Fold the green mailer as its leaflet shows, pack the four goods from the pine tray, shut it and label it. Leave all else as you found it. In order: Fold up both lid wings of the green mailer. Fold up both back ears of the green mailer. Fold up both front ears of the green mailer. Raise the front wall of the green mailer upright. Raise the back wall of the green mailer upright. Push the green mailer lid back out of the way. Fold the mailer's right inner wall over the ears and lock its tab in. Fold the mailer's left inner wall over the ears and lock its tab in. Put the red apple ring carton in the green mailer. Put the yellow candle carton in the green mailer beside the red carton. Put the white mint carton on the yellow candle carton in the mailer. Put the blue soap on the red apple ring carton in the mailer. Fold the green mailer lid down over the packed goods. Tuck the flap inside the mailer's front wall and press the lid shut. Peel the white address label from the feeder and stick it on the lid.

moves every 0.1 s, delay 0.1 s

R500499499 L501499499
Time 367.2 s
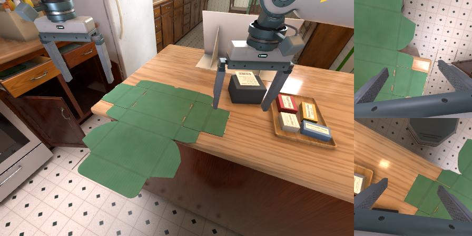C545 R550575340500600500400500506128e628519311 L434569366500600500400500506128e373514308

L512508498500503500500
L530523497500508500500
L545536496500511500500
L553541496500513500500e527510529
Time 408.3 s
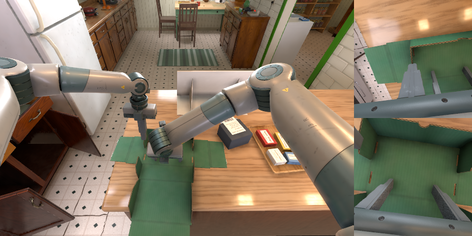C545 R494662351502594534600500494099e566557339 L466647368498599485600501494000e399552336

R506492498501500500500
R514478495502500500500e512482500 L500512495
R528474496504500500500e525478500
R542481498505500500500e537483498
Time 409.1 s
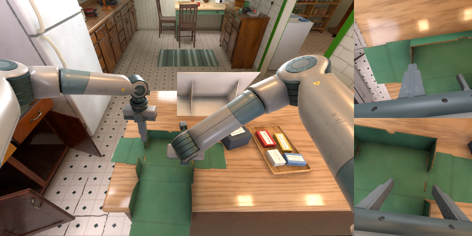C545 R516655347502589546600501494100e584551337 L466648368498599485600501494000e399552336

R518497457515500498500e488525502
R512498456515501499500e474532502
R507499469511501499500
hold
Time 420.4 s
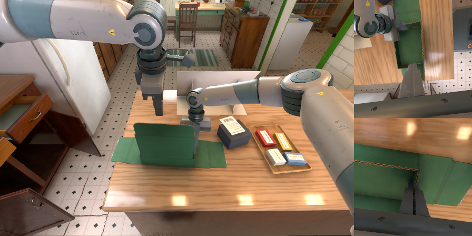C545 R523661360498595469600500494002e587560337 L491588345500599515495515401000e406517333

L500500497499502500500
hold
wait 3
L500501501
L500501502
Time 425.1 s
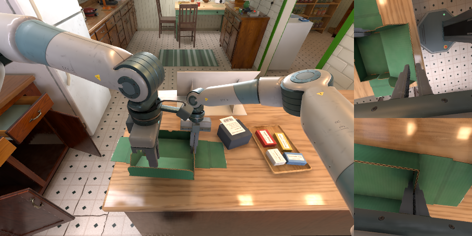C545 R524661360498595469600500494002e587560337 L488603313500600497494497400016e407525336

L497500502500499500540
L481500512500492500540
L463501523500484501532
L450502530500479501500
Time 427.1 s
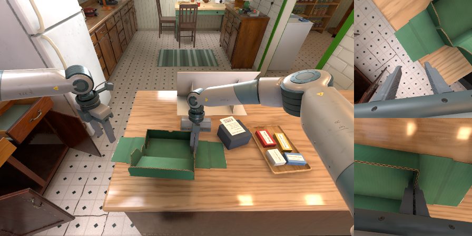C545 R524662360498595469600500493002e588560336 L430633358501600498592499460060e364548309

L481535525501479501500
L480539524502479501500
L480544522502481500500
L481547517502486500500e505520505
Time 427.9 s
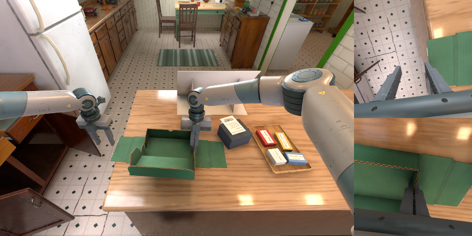C545 R524661360498595469600500494002e588559336 L418659370501600500600499493060e366558311

hold
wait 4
L502499500
hold
hold
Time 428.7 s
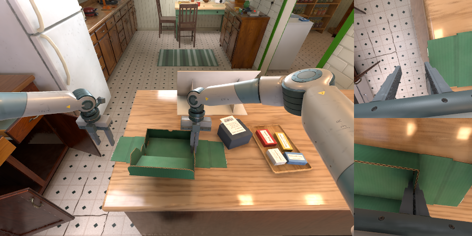C545 R524661360498595469600500494002e588559336 L418659370500600500600500493060e366558311

hold
L501510500500499501500
L502519500
L505518499
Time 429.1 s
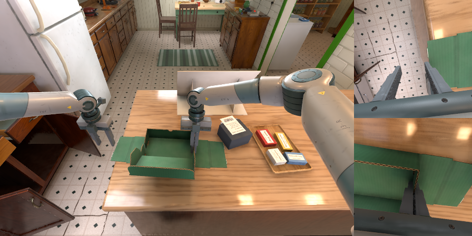C545 R524661360498595469600500494002e588559337 L418662370500600500600500494060e367560312

L508509499
L507501500
L505499499
L505496499
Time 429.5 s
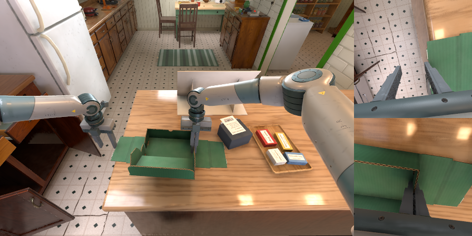C545 R524661360498595469600500493002e588559336 L420664370499600500600501494059e368561313

L505492499
L507486500
L509482499
L513480499
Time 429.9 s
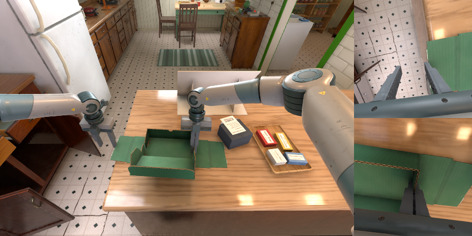C545 R524661360498595469600500494002e589559336 L420660370499600500600501494059e368559313

L516480499
L522480499
L528482499
L535484498
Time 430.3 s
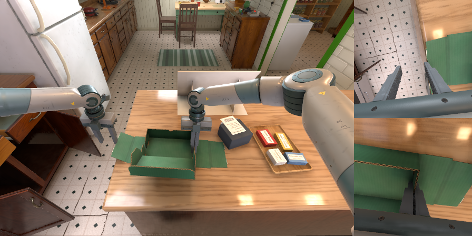C545 R525661360498595469600500493002e589559337 L425653370498600500600502494058e369556314

L540486498e516492516
L542487497e518493517
L538482498
L536478497
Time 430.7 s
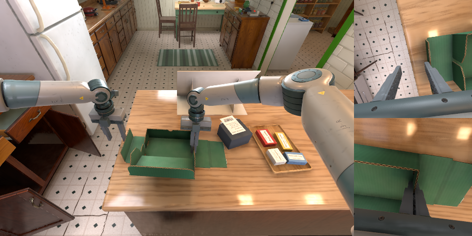C545 R524661360498595469600500494002e588559336 L438647369499600500600501494059e374553320

L537478498
L539482498
L541487497
L541494497498500496500
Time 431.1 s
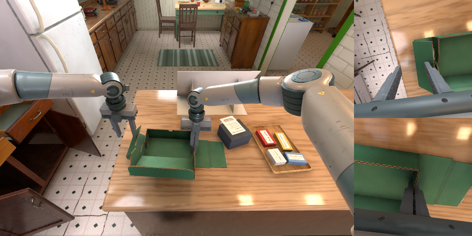C545 R524661360498595469600500494002e588559336 L452641368499600500600501494059e382551326

L540500498495500492500e517506512
L536508498493500486500e509514506
L533513498492500483500
L528518499492500482500
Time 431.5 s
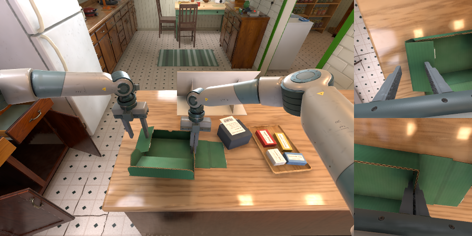C545 R524661360498595469600500494002e587559336 L465643367514599493599486494059e386555329

L524521499491500485500
L517523500491501495500
L511522500491501505500
L506515499494501508500
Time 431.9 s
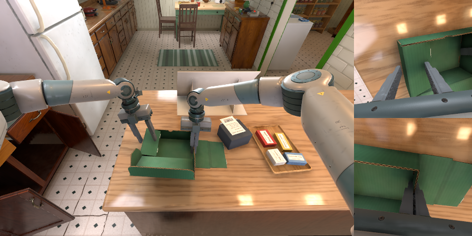C545 R524661360498595469600500494002e588559336 L472650367523595481597476496060e391563331

L503508499
hold
hold
hold
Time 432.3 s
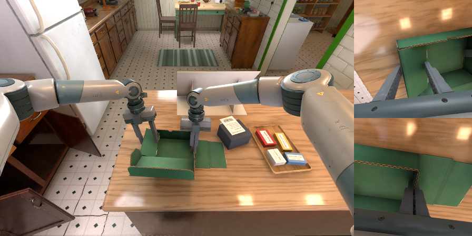C545 R524661360498595469600500494002e588559336 L473652367519596479598479496060e394563333

L494507499498501507492
L490511499497501512500
L489513498496502516500
L489513498497502515500
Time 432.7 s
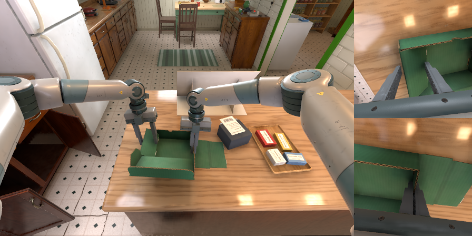C545 R524661360498595469600500494002e587559336 L471654367509597476599489496060e399563335

L490512498499502512500
L491511498500501508500
L492509498500500504492
L494508498
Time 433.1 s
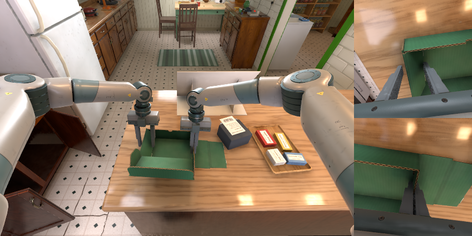C545 R524661360498595469600500494002e587559336 L468658366499597474600500494044e403563337

L495508499500500501492
L497508500
R501512497 L496507500500500501492
hold
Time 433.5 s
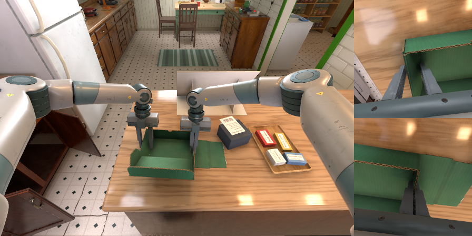C545 R523661360498595469600500494002e587559337 L468660366499597474600499494029e403565337

L496503500500500502492
hold
L496502500500500502492
hold
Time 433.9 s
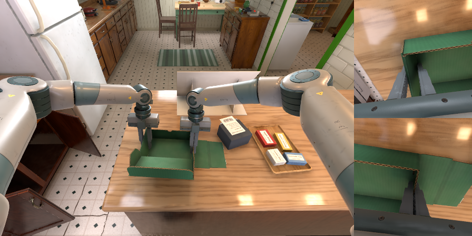C545 R523661360498595469600500494002e587559336 L467660366499597474600500494018e403565337

L498501500500500501492
hold
hold
hold
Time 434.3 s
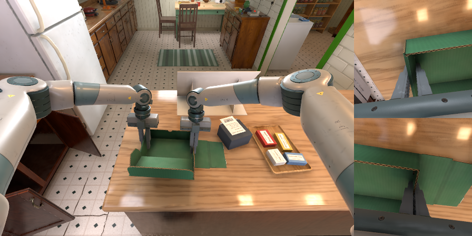C545 R523661360498595469600500494002e587559336 L467661366498597474600500494014e404565337

L500500500500499501496
L500500500500499501505
hold
hold
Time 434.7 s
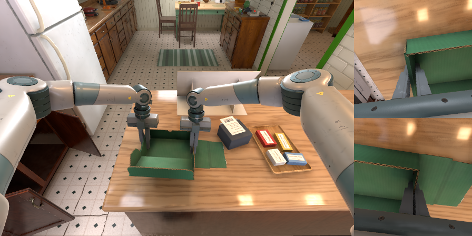C545 R523661360498595469600500494002e587559336 L467661366498597474600500494012e404565337

hold
hold
hold
hold
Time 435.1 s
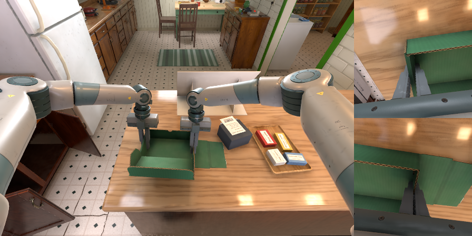C545 R524661360498595469600500494002e587559336 L467661366498597474600500494012e404565337

hold
hold
hold
hold
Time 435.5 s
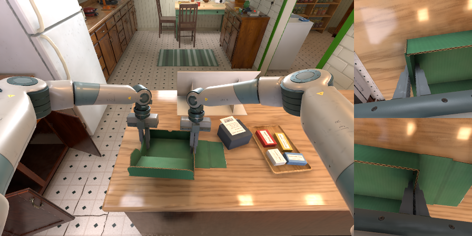C545 R524661360498595469600500494002e587559336 L467661366498597474600500494011e404565337

hold
hold
R502512497500499500517
hold
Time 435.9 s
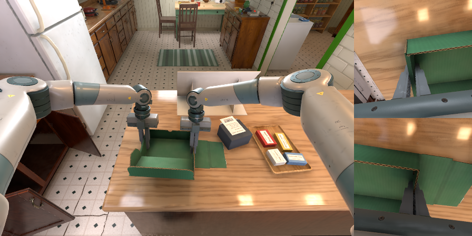C545 R524661360498595469600500494002e587559336 L467661366498597474600501494011e404565337

hold
hold
hold
hold
